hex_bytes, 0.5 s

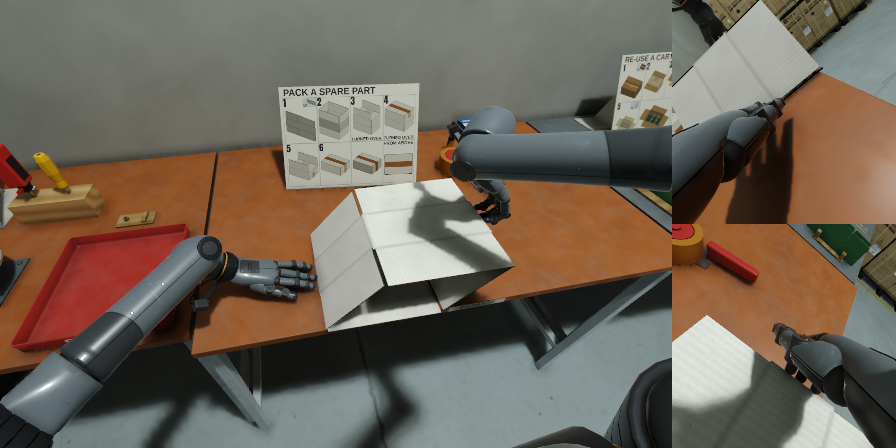R 296 481 506, -30 95 -4, 93 30 19, 0, tips 67 95 79, 27 76 103, 6 82 110, -16 75 102. L -146 650 394, 20 98 6, -96 20 -20, 26, tips 58 -103 74, 33 -143 96, 6 -149 106, -22 -144 97. Base. Head -14 46. Camera 1443, 0 71 70, 100 0 0

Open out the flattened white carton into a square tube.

7FD2FA7A17CC7FC808FFF80080080080082D81A80082080C7FC8348287FC7EF7FF800800800B9D8008008008008008008007EF7E4800800800800800807800800
